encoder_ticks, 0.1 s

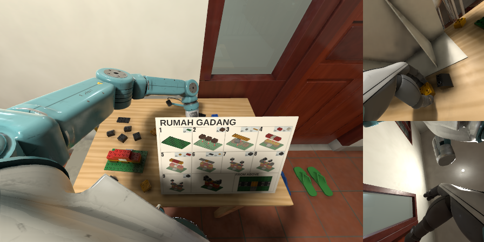R joints -11 15 23 140 -30 39 30, 377 -242 430, 90 21 38, -43 54 72, 96, tips 15 -12 123, 21 106 124, 4 106 125. L joints 77 27 -97 57 121 -75 -110, 485 165 19, 0 0 -100, 64 77 0, 30, tips 15 -25 124, 21 -69 126, 4 -70 125. Torso joints 279. Base. Head 29 52. Camera 145 36 586, 55 30 -78, 48 -88 0
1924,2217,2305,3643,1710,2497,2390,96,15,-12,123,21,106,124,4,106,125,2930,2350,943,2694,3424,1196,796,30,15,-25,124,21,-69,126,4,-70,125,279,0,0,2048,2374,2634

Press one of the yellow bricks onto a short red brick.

1924,2217,2306,3643,1710,2497,2390,96,15,-12,123,21,106,124,4,106,125,2930,2350,943,2694,3424,1196,796,13,16,-41,120,21,-60,124,4,-67,124,279,0,0,2048,2374,2634
